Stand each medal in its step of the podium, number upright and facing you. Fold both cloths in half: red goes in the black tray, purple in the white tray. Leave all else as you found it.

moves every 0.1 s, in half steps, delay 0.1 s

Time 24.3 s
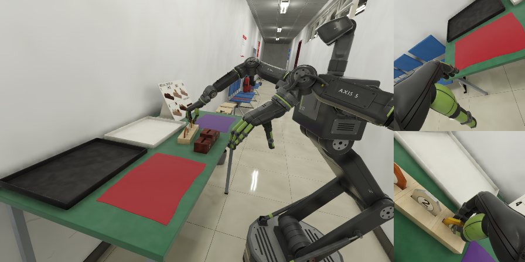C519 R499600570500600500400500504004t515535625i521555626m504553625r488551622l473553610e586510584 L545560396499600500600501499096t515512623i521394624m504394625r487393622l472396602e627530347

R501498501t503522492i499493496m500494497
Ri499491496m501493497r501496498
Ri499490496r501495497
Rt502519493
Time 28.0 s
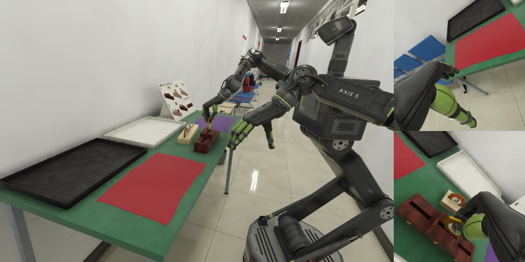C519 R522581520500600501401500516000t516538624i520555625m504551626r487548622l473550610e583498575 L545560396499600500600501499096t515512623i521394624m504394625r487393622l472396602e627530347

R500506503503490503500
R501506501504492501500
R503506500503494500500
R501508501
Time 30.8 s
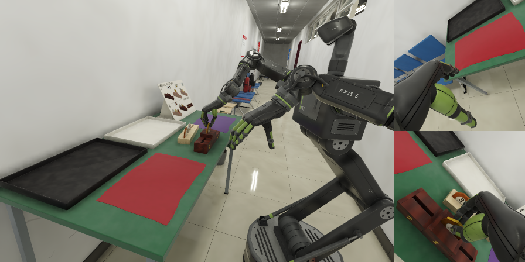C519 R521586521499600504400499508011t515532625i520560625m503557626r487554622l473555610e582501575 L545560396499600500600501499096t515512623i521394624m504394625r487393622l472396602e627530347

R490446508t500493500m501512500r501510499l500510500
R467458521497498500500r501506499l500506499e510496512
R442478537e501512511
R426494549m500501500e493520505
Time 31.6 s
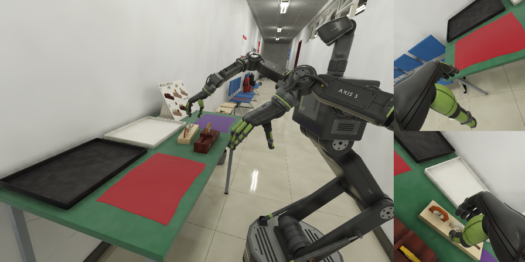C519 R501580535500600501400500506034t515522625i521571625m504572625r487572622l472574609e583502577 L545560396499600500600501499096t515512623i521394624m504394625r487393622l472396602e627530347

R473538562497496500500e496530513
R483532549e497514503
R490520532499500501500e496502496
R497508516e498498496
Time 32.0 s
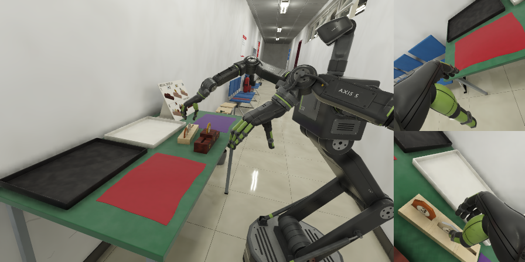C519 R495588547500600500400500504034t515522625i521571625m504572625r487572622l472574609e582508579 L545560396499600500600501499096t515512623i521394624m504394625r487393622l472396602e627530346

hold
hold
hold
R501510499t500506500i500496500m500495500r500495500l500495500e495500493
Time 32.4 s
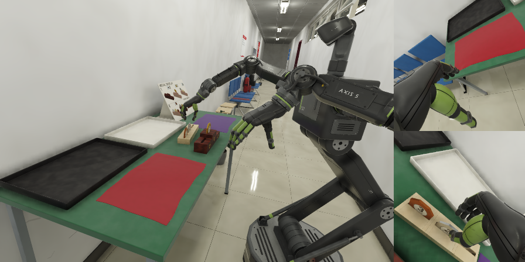C519 R495588548500600500400500504034t515522625i521571625m504572625r487572622l472574609e582508579 L545560396499600500600501499096t515512623i521394624m504394625r487393622l472396602e627530346

R501524499e489498485
R503534500t500506500i500495500m500495500r500495500l500495500e486498479
R504524501t499505500i501495500m500495500r500494500l500495500e489498485
R504510501t499505500i501495500m500495500r500494500l500495500
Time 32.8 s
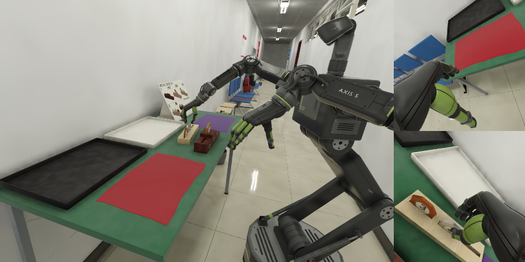C519 R495594548500600500400500504022t516529625i521566625m504566625r487566622l472568609e580507576 L545560396499600500600501499096t515512623i521394624m504394625r487393622l472396602e627530347

Rt500505500i500495500m500495500r500494500l500495500
Rt500505500i500495500m500495500r500494500l500495500
Rt500505500i500495500m500495500r500494500l500495500
Rt500506500i500495500m500495500r500494500l500495500
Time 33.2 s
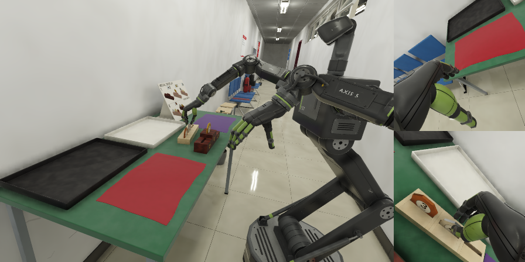C519 R495594548500600500400500504010t515535625i521560625m504559625r487558622l472562609e580507575 L545560396499600500600501499096t515512623i521394624m504394625r487393622l472396602e627530346

Rt500506500i500495500m500495500r500494500l501495500
Rt500495500i500505500m500506500r500507500l500505500
R503496503t500484499i500514500m500517501r500519500l500514500
R503494503t500482499i500514500m500515500
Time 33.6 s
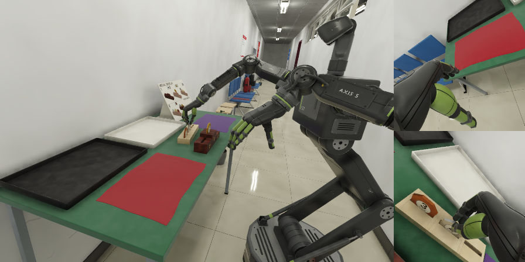C519 R495594548500600500400500504008t515536625i521559625m504559626r487558622l472561609e580507575 L545560396499600500600501499096t515512623i521394624m504394625r487393622l472396602e627530346

R501492501t500489499i500509500r500509499l501509500
R501490501t500496500m500502499l500504500
R501478501
R503462500l500501500
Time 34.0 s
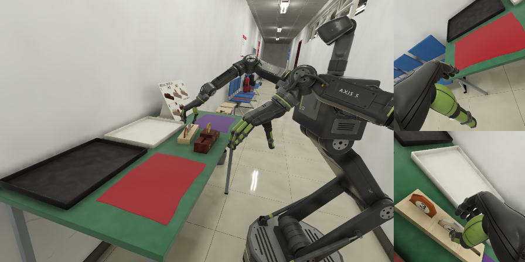C519 R495593548500600500400500504034t515522624i521571626m504571625r487571621l472573609e580507576 L545560396499600500600501499096t515512623i521394624m504394625r487393622l472396602e627530346

R509440502
R516428509
R535430518500498500500
R557444530
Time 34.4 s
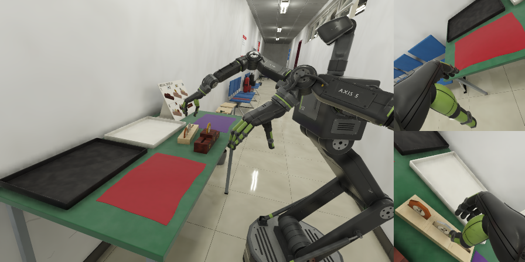C519 R497580549500600500400500504034t515522624i521571626m504572625r487571621l472574609e584501578 L545560396499600500600501499096t515512623i521394624m504394625r487393622l472396602e627530346

R577458543
R590468549500498500500
R594474551
R596476549501498499500
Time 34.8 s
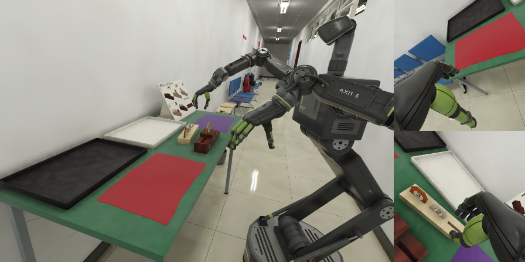C519 R514571558499600500400499502034t515522624i521571626m504572625r487571621l472574609e599496590 L545560396499600500600501499096t515512623i521394624m504394625r487393622l472396602e627530346

R591476548
R584478544500498497500
R565484532
R545488522
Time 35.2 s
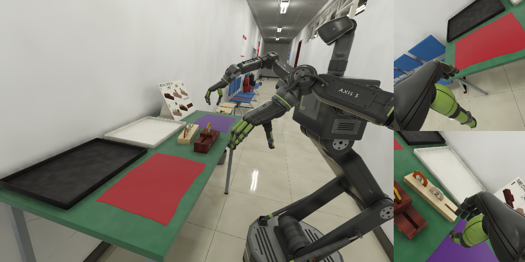C519 R532567567499600500400499501034t515522624i521571626m504572625r487571621l472574609e620500603 L545560396499600500600501499096t515512623i521394624m504394625r487393622l472396602e627530347

R523494513501498499500
hold
hold
hold
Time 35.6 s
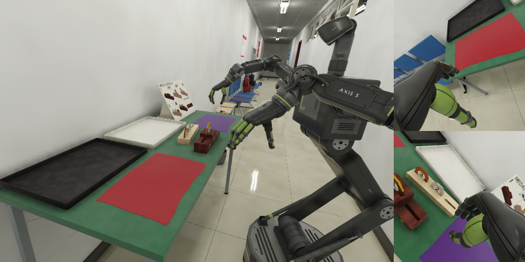C519 R536566569500600500400500500034t515522624i521571626m504572625r487571621l472574609e627504607 L545560396499600500600501499096t515512623i521394624m504394625r487393622l472396602e627530347

hold
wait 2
R502496504500502500500
R504496514499504501500
R504496525499508501500
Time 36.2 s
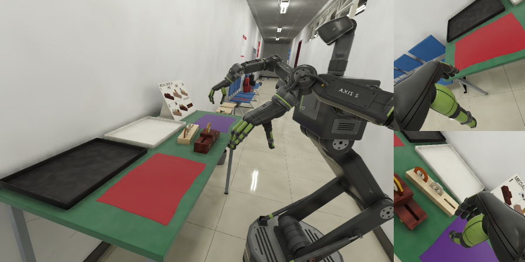C519 R536565570500600500400500501034t515522624i521571626m504572625r487571621l472574609e626504607 L545560396499600500600501499096t515512623i521394624m504394625r487393622l472396602e627530347

R507496534500510503500
R509496541500512503500e524514509
R511498545499512501500e524518509
R511498548497514503500e527528511
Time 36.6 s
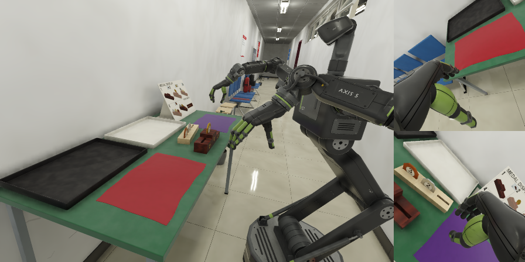C519 R537565578498600499400498509034t515522624i521571626m504572625r487571621l472574609e631507609 L545560396499600500600501499096t515512623i521394624m504394625r487393622l472396602e627530347

R511502550496516502500e530536514
R512508549494516500500e526542513
R512514546494516500500e522548512
R512520538493514502500e519550509
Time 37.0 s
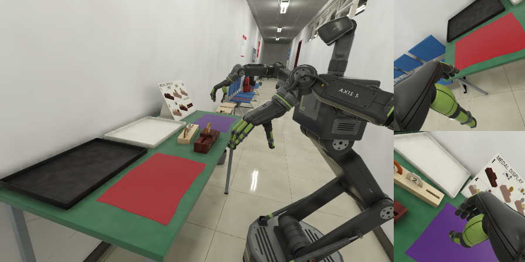C519 R539566588497600496402498520034t515522624i521571626m504572625r487571621l472574609e637515611 L545560396499600500600501499096t515512623i521394624m504394625r487393622l472396602e627530347

R507524528492512500500e515556508
R502528518490510499500e502564507
R496530504490508496500e493568505
R488530492491504498500e482562499
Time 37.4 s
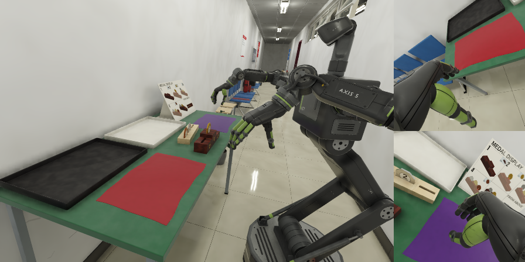C519 R540572593496599489404499529034t515522624i521571626m504572625r487571621l472574609e639528613 L545560396499600500600501499096t515512623i521394624m504394625r487393622l472396602e627530347

R481532480491500498500e474560496
R474528466491496498500e464558492
R468518455494494497500e453556487
R463512445497492497500e443546483
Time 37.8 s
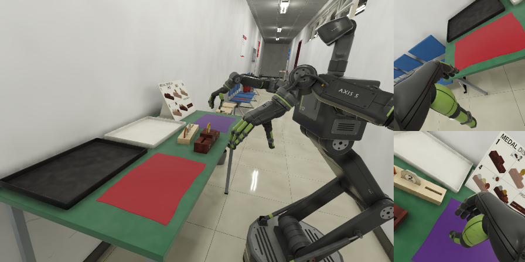C519 R536579588498598483404503528034t515522624i521571626m504572625r487571621l472574609e634541612 L545560396499600500600501499096t515512623i521394624m504394625r487393622l472396602e627530347

R460506437499490499500e440534480
R459498433501488499500e438524479
R460490431503486500500e434516475
R461484432506484500500e432506474
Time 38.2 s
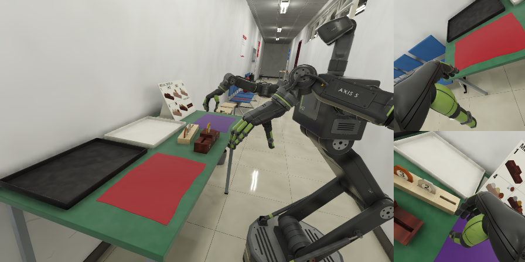C519 R527580574501598483402505520034t515522624i521571626m504572625r487571621l472574609e621549608 L545560396499600500600501499096t515512623i521394624m504394625r487393622l472396602e627530347

R464480435508486500500e439500475
R467474438511486502500e441492473
R473472443510488504500e449490476
R476470449510488504500e454484477
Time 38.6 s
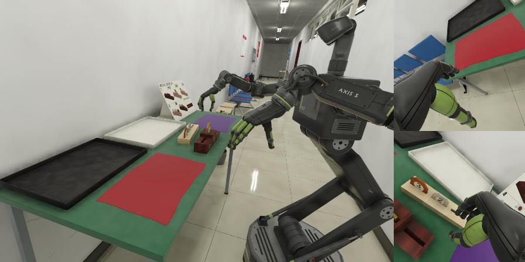C519 R519575561503599489401504509034t515522624i521571626m504572625r487571621l472574609e607549602 L545560396499600500600501499096t515512623i521394624m504394625r487393622l472396602e627530347

R481472456510490504500e458482478
R484474464510492504500e464480481
R489480471509494502500e472486483
R492482479507496501500e480488487
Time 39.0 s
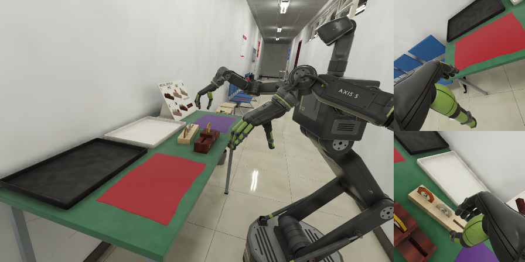C519 R514570552501600497400501503034t515522624i521571626m504572625r487571621l472574609e598545598 L545560396499600500600501499096t515512623i521394624m504394625r487393622l472396602e627530347

R495486487504496501500
R498492493
hold
hold
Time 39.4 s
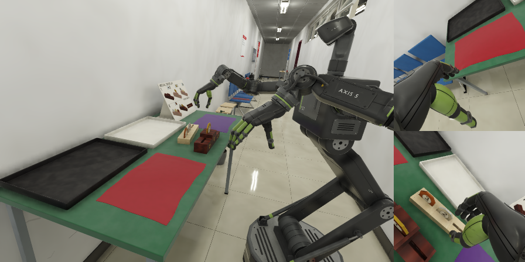C519 R513568549500600500400500500034t515522624i521571626m504572625r487571621l472574609e594544595 L545560396499600500600501499096t515512623i521394624m504394625r487393622l472396602e627530346

R492510500
R479524500500502500500
R462542498
R449554497501502501500
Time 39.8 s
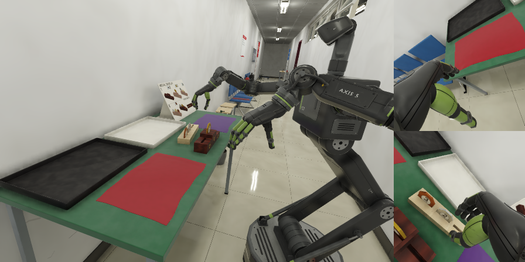C519 R510572549500600500400500501034t515522624i521571626m504572625r487571621l472574609e593545594 L545560396499600500600501499096t515512623i521394624m504394625r487393622l472396602e627530347

R443562497501504501500
R446560497
R456546498500502503500
R470530500500502503500
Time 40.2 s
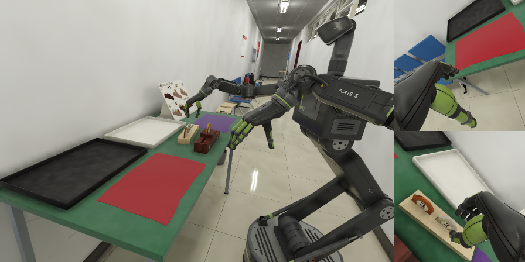C519 R498585548501600500400501503034t515522624i521571626m504572625r487571621l472574609e587550587 L545560396499600500600501499096t515512623i521394624m504394625r487393622l472396602e627530347

R489514501
hold
R501498501
hold
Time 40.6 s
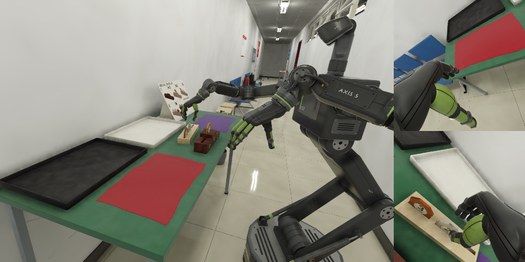C519 R495588548500600500400500504034t515522624i521571626m504572625r487571621l472574609e585551585 L545560396499600500600501499096t515512623i521394624m504394625r487393622l472396602e627530346

R501500501t500505500i500494500m500495500r500496500l500495500
R500508500
R500520500t500505500i500494500m500495500r500496500l500495500
R501536499t500504500i500494500m500495500r500496500l500495500
R501544499t500504500i500494500m500495500r500496500l500495500e503514497
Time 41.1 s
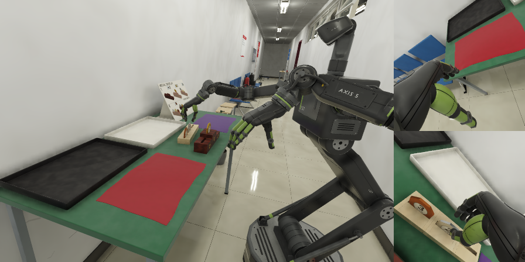C519 R495590548500600500400500504024t515527624i521565626m504567625r487567621l472569609e586552584 L545560396499600500600501499096t515512623i521394624m504394625r487393622l472396602e627530346

R499540499t500504500i500494500m500495500r500496500l500494500e501512496
R500528500t500504500i500494500m500495500r500496500l500494500e500508497
R503514500t500504500i500494500m500495500r500496500l500494500
R501502501t500505500i500494500m500495500r500496500l500494500
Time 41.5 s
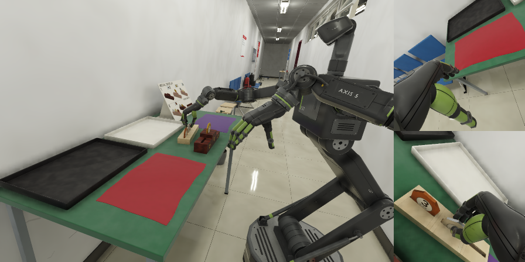C519 R494599548500600500400500504012t515532624i521558626m504560625r487562621l472561609e586555584 L545560396499600500600501499096t515512623i521394624m504394625r487393622l472396602e627530346

Rt500505500i500494500m500495500r500496500l501494500
R501498501499500499500t499501500i500498499m500495500r500496500l501495500
Rt499502500i499497499m500497500r500495500l500496500
Rt500509497i499493498m500499499r500490500l500495500
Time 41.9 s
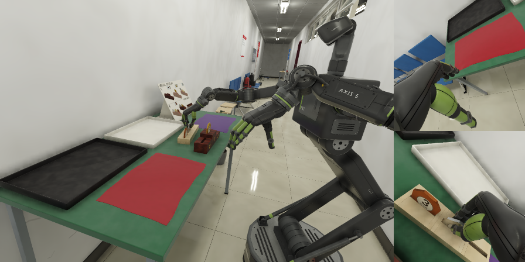C519 R494600548500600500400500504004t515535625i522554626m504554626r487557621l473554610e586555584 L545560396499600500600501499096t515512623i521394624m504394625r487393622l472396602e627530347

R503498500t502517494i499489496m500498498
Rt502521491i499486494m500497497
Rt502520492r501497499
Rt502520492i498485494m500496498r501496498
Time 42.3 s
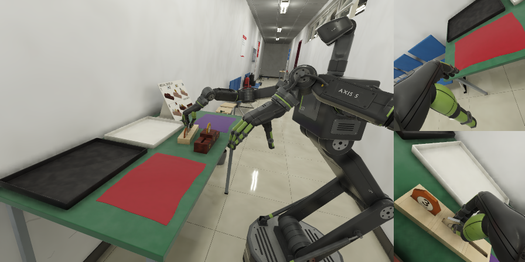C519 R494600548500600500400500504001t515537624i521553626m504552624r487549622l472549610e586555584 L545560396499600500600501499096t515512623i521394624m504394625r487393622l472396602e627530347

Rm500497499
hold
hold
R501482501
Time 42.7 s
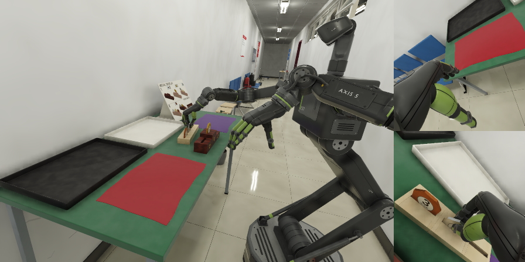C519 R494600547500600500400500504001t515537624i520553626m504552624r487549622l472549610e586555584 L545560396499600500600501499096t515512623i521394624m504394625r487393622l472396602e627530347

R503462500
R503440494
R503430484
R510448450500504500500
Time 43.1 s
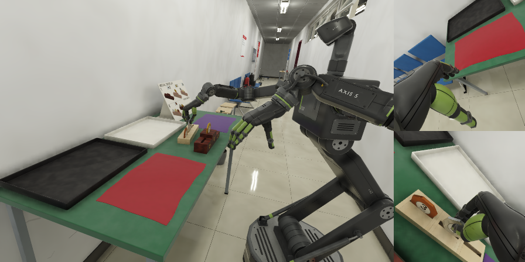C519 R494591547500600500400500504001t515537624i519554626m504552624r487549622l472549610e585553584 L545560396499600500600501499096t515512623i521394624m504394625r487393622l472396602e627530346

R516472417500508500500
R516486399500510500500
R518488394501510501500
R522492398501510501500e466500445
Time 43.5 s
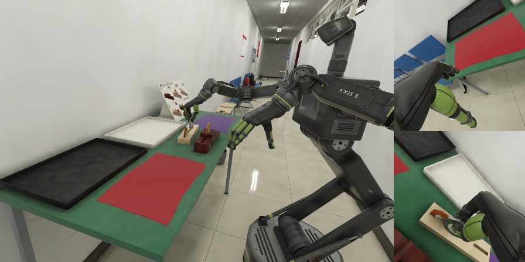C519 R497586529500600500400500510001t515537624i519554626m504552624r487548621l472549610e580552578 L545560396499600500600501499096t515512623i521394624m504394625r487393622l472396602e627530347

R527492405500510500500e471500446
R532496421t501519493i500484494m501498500e477502454
R538500434500504500500e486506465
R547504448500504500500e492508476
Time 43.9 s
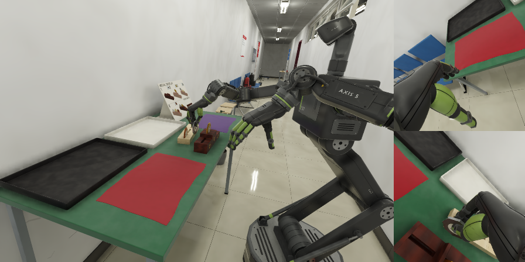C519 R503585510500600500401499516001t515537624i520554626m504552625r487548621l472549610e574552567 L545560396499600500600501499096t515512623i521394624m504394625r487393622l472396602e627530346

R552504455500504500500
R545506465
R534504474
R519502488
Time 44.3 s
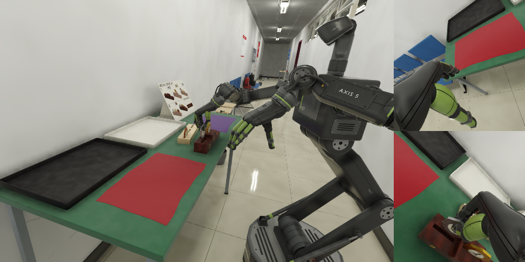C519 R512586500499600500402499518001t515537624i520553626m504552625r487548621l472549610e573554563 L545560396499600500600501499096t515512623i521394624m504394625r487393622l472396602e627530347

hold
hold
hold
R501498501
R503500500499498504500
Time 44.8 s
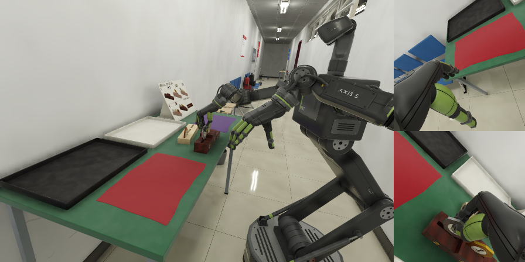C519 R514587499499600500402499518001t515537624i520553626m504552625r487548621l472549610e573555562 L545560396499600500600501499096t515512623i521394624m504394625r487393622l472396602e627530347

R503504500499496507500
R503506503500496506500
R503508503500498503500
R501508501
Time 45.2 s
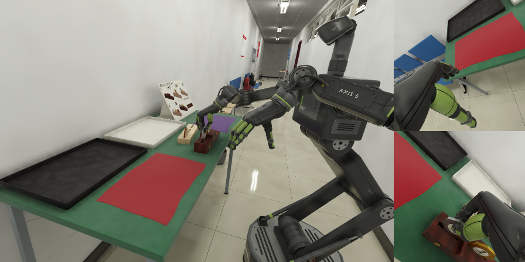C519 R514588499496600500401496516001t515537624i520553626m504552625r487548621l472549610e574556563 L545560396499600500600501499096t515512623i521394624m504394625r487393622l472396602e627530347

R501508501
R501508501
R501508501
R503506503
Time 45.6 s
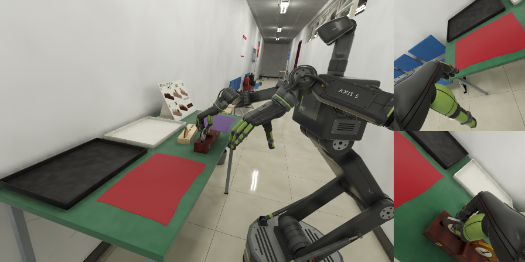C519 R514591499496600500401496515001t515537624i520553626m504552625r487548621l472549610e574558563 L545560396499600500600501499096t515512623i521394624m504394625r487393622l472396602e627530347

R503506503
R501508501
R501508501
R501508501
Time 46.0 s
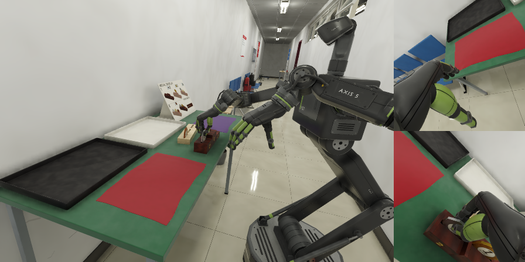C519 R514593499496600500401496515001t515537624i520553626m504552625r487548621l472549610e575559563 L545560396499600500600501499096t515512623i521394624m504394625r487393622l472396602e627530347

R501506501
R503506503
R503504503
R501496501
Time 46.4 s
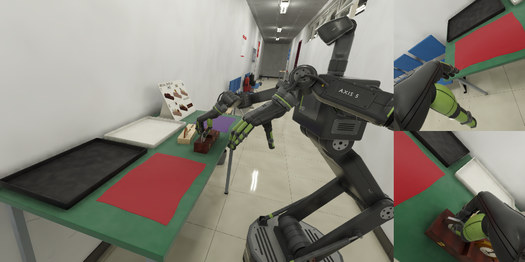C519 R514594499495600500401496515001t515537624i520553626m504552625r487548621l472549610e575560563 L545560396499600500600501499096t515512623i521394624m504394625r487393622l472396602e627530347

hold
hold
hold
R503498503
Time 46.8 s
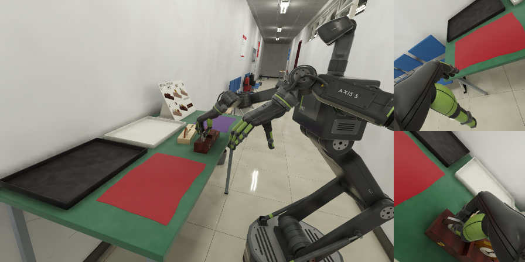C519 R514594499496600500401496515001t515537624i520553626m504552625r487548621l472549610e575560563 L545560396499600500600501499096t515512623i521394624m504394625r487393622l472396602e627530347

hold
Rt500518494i500485494m500499499r501498499
R501496501t500508498i500494498m500499500r500499500
R501494501t500499500i500501500m500501500r500501500
R501492501t500498500i499503500m500503500r500503500l500503500
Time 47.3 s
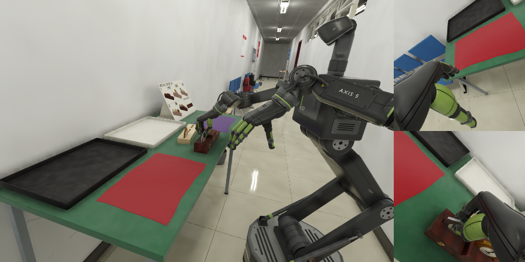C519 R514594499496600500401496515001t515536625i520553626m504552625r487549622l472549610e575560563 L545560396499600500600501499096t515512623i521394624m504394625r487393622l472396602e627530347

R501490501t500496500i499504500m500505500r500503499l500505500
R501482501t500488499i499515499m500511500r500515500l499516501
R503468503t500486499i501517499m500516500r500520500l498521500
R499454504t500491500i502513499l500516499
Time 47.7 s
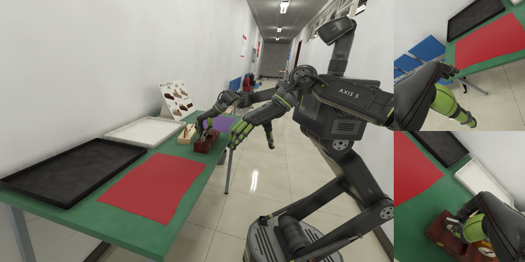C519 R514592499496600500401496515013t515531625i519560626m504558625r487555621l472556610e575559563 L545560396499600500600501499096t515512623i521394624m504394625r487393622l472396602e627530346

R489444509t500497500i502505499r501509500l501509499
R463452523500498500500i501500500
R435476541500494500500r500501500l501502500
R422494556501494499500
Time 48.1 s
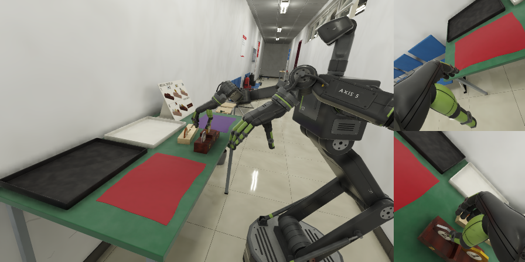C519 R510582501496600500401496515034t515522624i521572625m504571625r488572621l472573609e573554563 L545560396499600500600501499096t515512623i521394624m504394625r487393622l472396602e627530346

R424504566500492497500
R440514572499490499500e507490522
R457524580499490499500
R476524571501492499500
